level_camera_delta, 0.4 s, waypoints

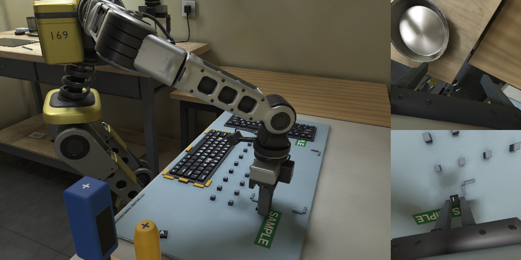R 145 432 541, 0 100 0, 45 0 89, 18. L -175 216 1403, 0 100 0, 98 0 -19, 110. Base. Camera 452, 0 43 90, 100 0 0

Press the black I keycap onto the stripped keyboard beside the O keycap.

R500500500500500500497 B500500500
